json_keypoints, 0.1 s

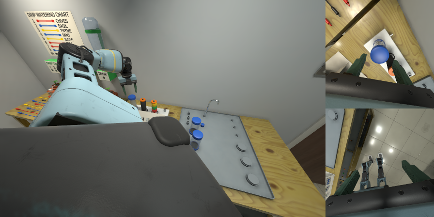R 325 -168 348, 0 0 -100, 0 -100 0, 110. L 182 809 196, 2 0 -100, 100 3 2, 68. Base. Head 66 39. Camera 114 78 608, 32 71 -63, 91 -41 0
{"right": {"points": [324.5, -168.1, 468.2, 325.1, -102.9, 348.3, 325.0, -232.9, 348.1]}, "left": {"points": [179.8, 808.7, 315.9, 225.4, 810.6, 196.6, 137.8, 807.7, 195.2]}, "base": [0.0, 0.0, 0.000], "head": [1.151, 0.686]}

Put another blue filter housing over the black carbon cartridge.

{"right": {"points": [324.6, -168.2, 468.2, 325.2, -102.9, 348.3, 325.1, -232.9, 348.0]}, "left": {"points": [180.1, 808.8, 319.8, 225.6, 810.4, 200.4, 138.0, 807.6, 199.2]}}
